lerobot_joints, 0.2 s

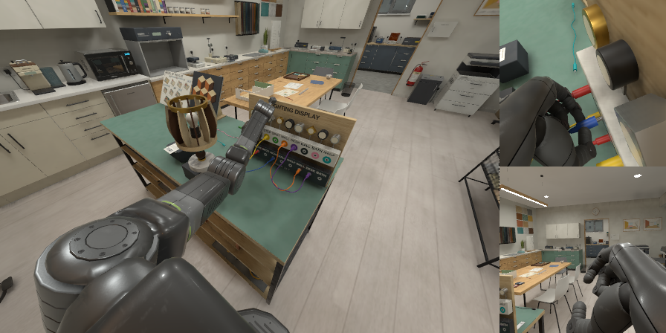R joints 26 45 62 119 98 -98 29, 290 -414 472, 51 71 -48, 78 -14 62, 15, tips 17 26 106, 17 68 108, 7 44 74, -10 40 66, -22 39 60. L joints 63 17 -1 46 -19 -85 82, 662 473 165, 34 -8 -94, 1 -100 9, 1, tips 19 -35 106, 19 -56 108, 7 -45 63, -10 -43 56, -22 -42 51. Torso joints 372. Base. Head 37 41. Camera 57 50 613, 60 46 -66, 60 -80 0
{"right_j1.pos": 26.1, "right_j2.pos": 45.2, "right_j3.pos": 62.0, "right_j4.pos": 118.9, "right_j5.pos": 98.4, "right_j6.pos": -97.5, "right_j7.pos": 28.6, "right_grip.pos": 16, "right_thumb_x.pos": 17.1, "right_thumb_y.pos": 25.8, "right_thumb_z.pos": 106.1, "right_index_x.pos": 17.1, "right_index_y.pos": 67.7, "right_index_z.pos": 108.0, "right_middle_x.pos": 6.6, "right_middle_y.pos": 44.0, "right_middle_z.pos": 73.9, "right_ring_x.pos": -10.1, "right_ring_y.pos": 40.0, "right_ring_z.pos": 66.0, "right_little_x.pos": -21.7, "right_little_y.pos": 39.2, "right_little_z.pos": 59.5, "left_j1.pos": 63.2, "left_j2.pos": 17.3, "left_j3.pos": -0.8, "left_j4.pos": 45.6, "left_j5.pos": -19.0, "left_j6.pos": -85.0, "left_j7.pos": 82.1, "left_grip.pos": 1, "left_thumb_x.pos": 19.0, "left_thumb_y.pos": -35.1, "left_thumb_z.pos": 105.7, "left_index_x.pos": 18.6, "left_index_y.pos": -55.9, "left_index_z.pos": 107.9, "left_middle_x.pos": 6.9, "left_middle_y.pos": -45.3, "left_middle_z.pos": 62.6, "left_ring_x.pos": -9.9, "left_ring_y.pos": -43.0, "left_ring_z.pos": 55.8, "left_little_x.pos": -22.2, "left_little_y.pos": -42.2, "left_little_z.pos": 50.7, "t1.pos": 372.2, "forward.pos": 0.0, "left.pos": 0.0, "turn_left.pos": 0.0, "pan.pos": 37.1, "tilt.pos": 41.1}

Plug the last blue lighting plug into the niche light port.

{"right_j1.pos": 26.1, "right_j2.pos": 45.2, "right_j3.pos": 62.0, "right_j4.pos": 119.0, "right_j5.pos": 98.5, "right_j6.pos": -97.5, "right_j7.pos": 28.6, "right_grip.pos": 16, "right_thumb_x.pos": 17.1, "right_thumb_y.pos": 25.7, "right_thumb_z.pos": 106.0, "right_index_x.pos": 17.0, "right_index_y.pos": 67.6, "right_index_z.pos": 108.0, "right_middle_x.pos": 6.6, "right_middle_y.pos": 44.1, "right_middle_z.pos": 74.0, "right_ring_x.pos": -10.2, "right_ring_y.pos": 40.0, "right_ring_z.pos": 65.3, "right_little_x.pos": -21.1, "right_little_y.pos": 39.4, "right_little_z.pos": 58.8, "left_j1.pos": 60.4, "left_j2.pos": 17.9, "left_j3.pos": 0.0, "left_j4.pos": 50.9, "left_j5.pos": -18.2, "left_j6.pos": -87.2, "left_j7.pos": 80.5, "left_grip.pos": 0, "left_thumb_x.pos": 22.5, "left_thumb_y.pos": -59.7, "left_thumb_z.pos": 89.6, "left_index_x.pos": 24.6, "left_index_y.pos": -33.8, "left_index_z.pos": 89.9, "left_middle_x.pos": 6.9, "left_middle_y.pos": -45.3, "left_middle_z.pos": 62.7, "left_ring_x.pos": -9.9, "left_ring_y.pos": -42.9, "left_ring_z.pos": 55.6, "left_little_x.pos": -21.9, "left_little_y.pos": -42.2, "left_little_z.pos": 50.9, "t1.pos": 372.2, "forward.pos": 0.1, "left.pos": 0.0, "turn_left.pos": 0.0, "pan.pos": 37.1, "tilt.pos": 41.1}
